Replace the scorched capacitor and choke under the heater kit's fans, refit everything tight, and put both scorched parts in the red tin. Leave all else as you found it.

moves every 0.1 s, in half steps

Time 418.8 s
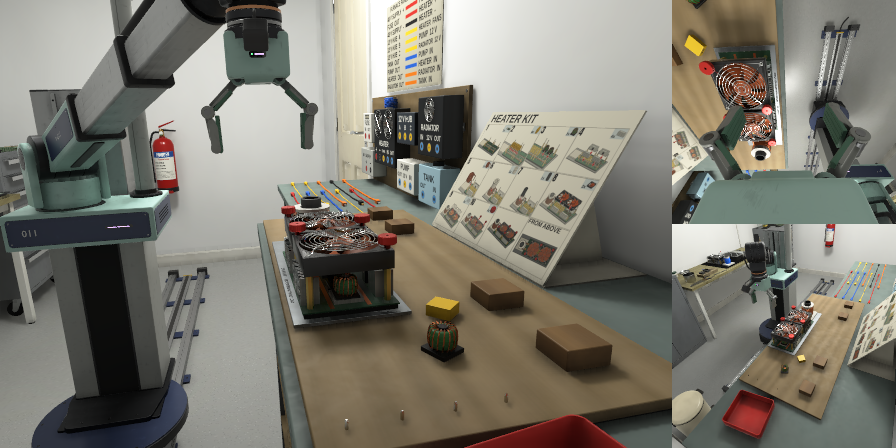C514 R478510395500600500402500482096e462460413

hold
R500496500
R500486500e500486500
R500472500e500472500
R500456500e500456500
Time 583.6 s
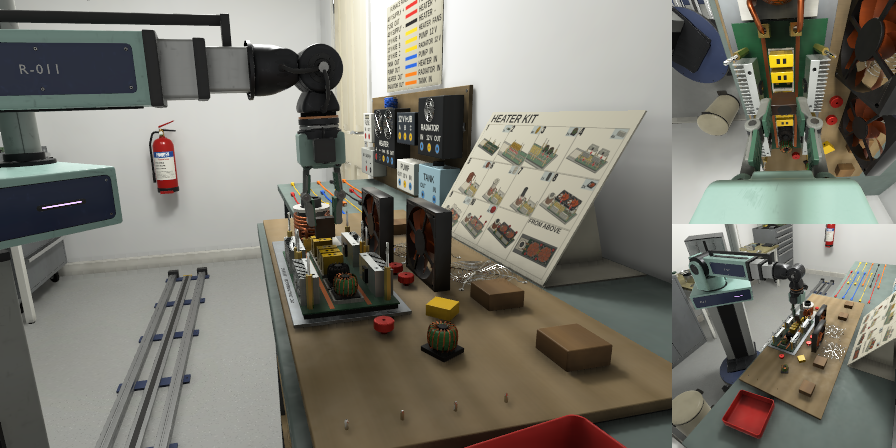C514 R495538436503600501598497517030e470482429

R502434406505524482500
R504454374503532486500
R506474354501536488500
R509494344500538492500
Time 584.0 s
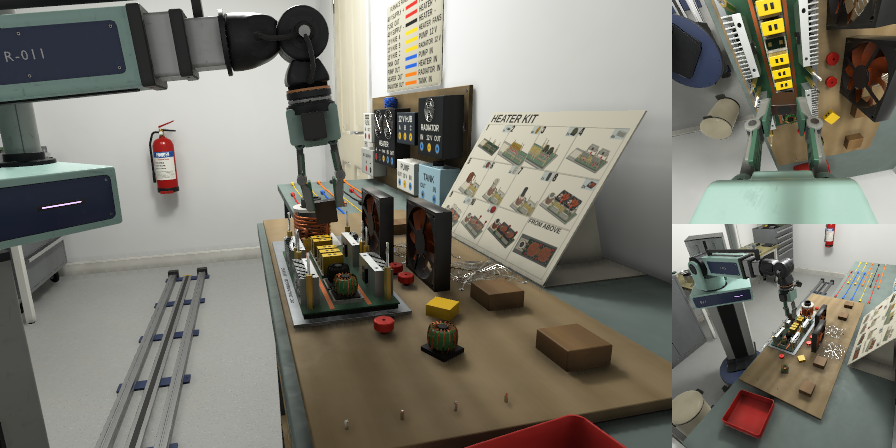C514 R496529419511599502599489502030e465475414

R511510342500540496500
R511524342500540498500
R513538344498538502500
R510558354500534506500
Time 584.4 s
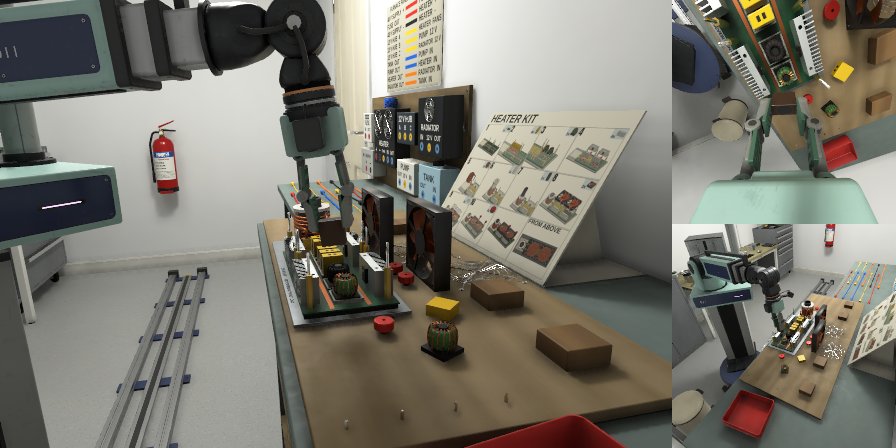C514 R498532394513599500597487480030e466477395

R510576370499530512500
R506594402501524516500
R503600434501516520500
R502590464501508516500
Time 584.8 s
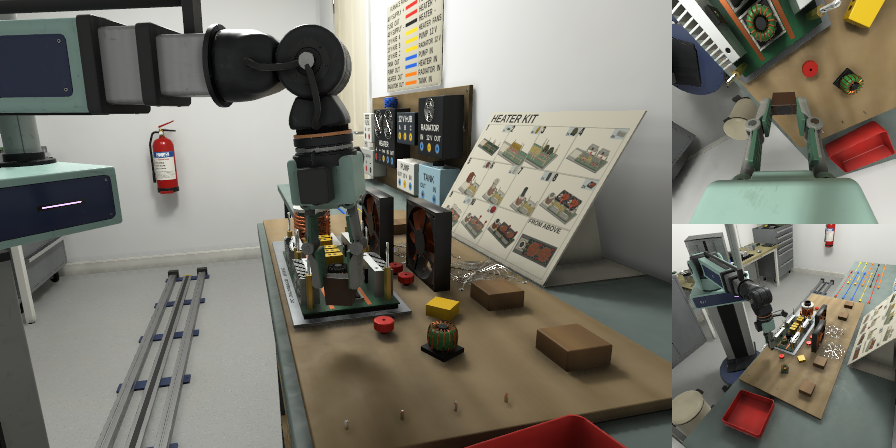C514 R499546376505600500594495467030e472488381

R499572484501504512500
R498546494
R498526498
hold
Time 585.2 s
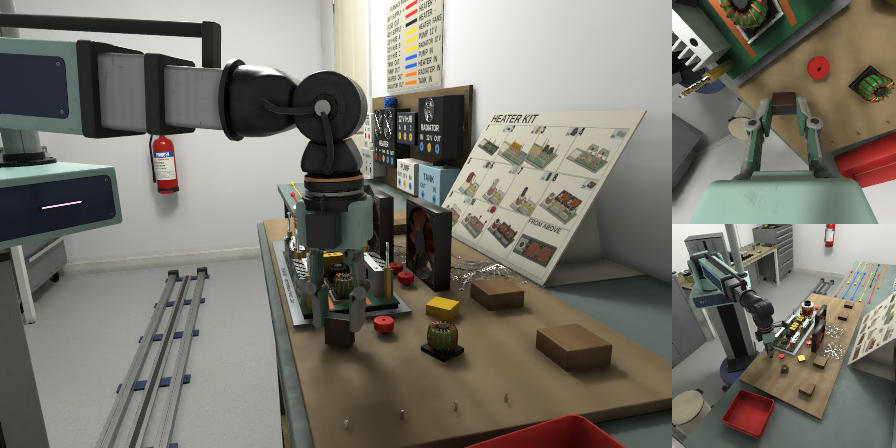C514 R499555374500600500594500465030e475495378

hold
hold
R500500500
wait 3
R500500500500500500513
hold
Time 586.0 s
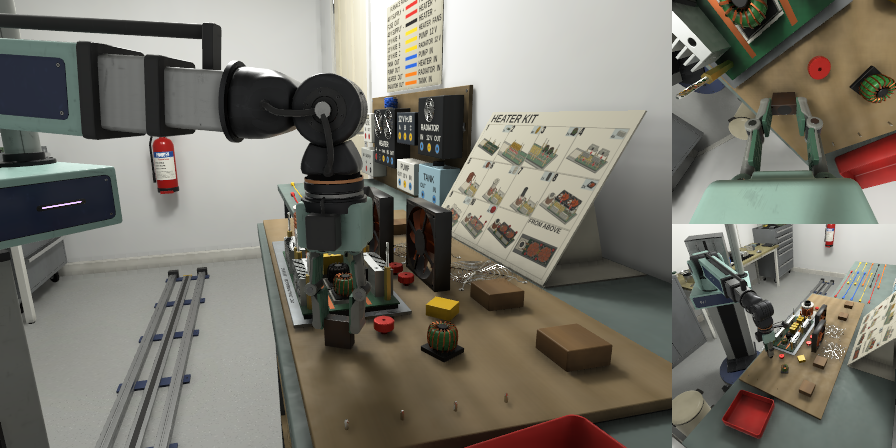C514 R499555374500600500594500465030e475495378

hold
hold
R500496500
R500484500
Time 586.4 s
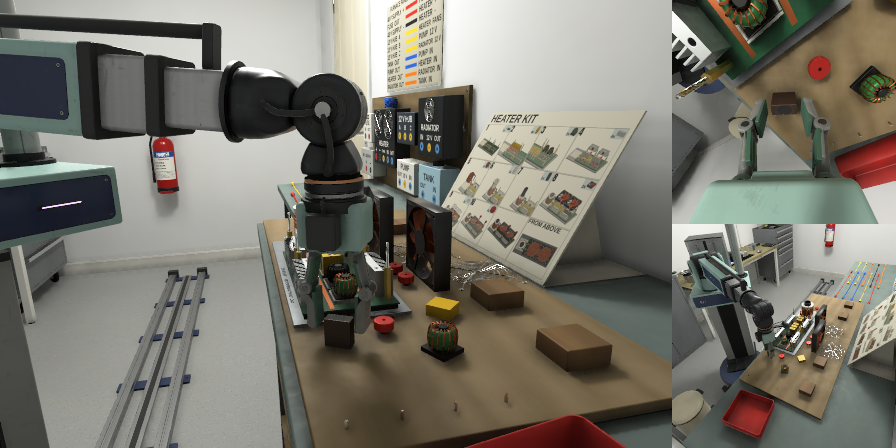C514 R499555374500600500594500465043e475495378

R504470502500498500500
R510460506498494498500
R523456513498480496500
R551458526496458492500
